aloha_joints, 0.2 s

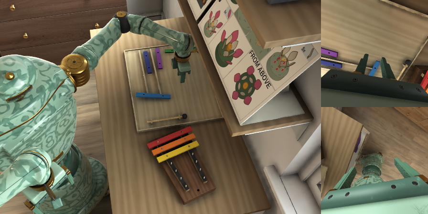R joints 134 38 -87 112 -103 125 -146, 417 -140 290, 0 0 -100, 0 -100 0, 110. L joints 94 101 -79 97 128 -111 82, 359 602 106, 1 0 -100, 77 -64 1, 36. Torso joints 218. Base. Camera 867 -207 1206, -35 46 -82, 79 61 0
[1.634, 1.770, -1.372, 1.695, 2.239, -1.932, 1.434, 0.33, 2.344, 0.657, -1.520, 1.948, -1.796, 2.183, -2.555, 1.00, 0.218, 0.000, 0.000, 0.000]

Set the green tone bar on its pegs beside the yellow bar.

[1.628, 1.825, -1.386, 1.576, 2.234, -1.921, 1.219, 0.33, 2.344, 0.656, -1.521, 1.947, -1.796, 2.183, -2.556, 1.00, 0.218, 0.000, 0.000, 0.000]
